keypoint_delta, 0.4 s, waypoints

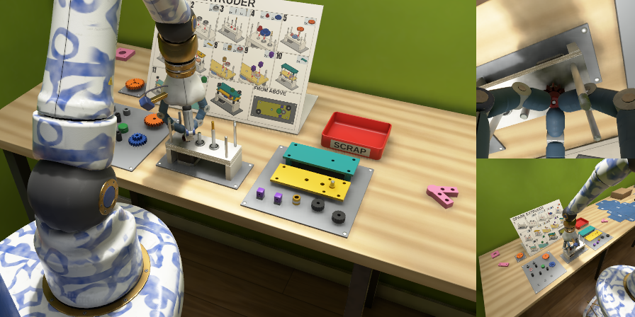R -118 622 886, 0 100 1, -25 -1 97, 8, tips 0 -14 132, 10 6 132, -9 5 132. Base. Camera 694, -1 62 79, 100 1 0

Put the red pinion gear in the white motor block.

R500502499498501504500501496t500499500i501500500m499500500 B500500500
